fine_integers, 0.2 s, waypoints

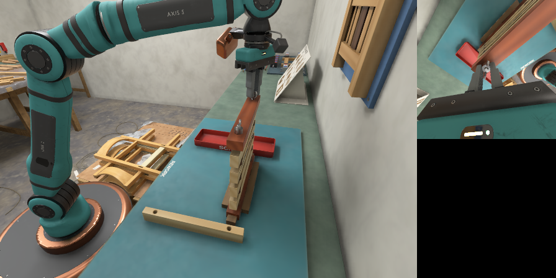R 794 275 1060, 0 0 -100, -49 -87 0, 17. Camera 889 -302 1270, -33 78 -54, 93 36 -4
79388,27514,105971,30404,-7875,-20,1664

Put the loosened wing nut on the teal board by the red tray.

79450,27545,106511,30362,-7906,-22,0
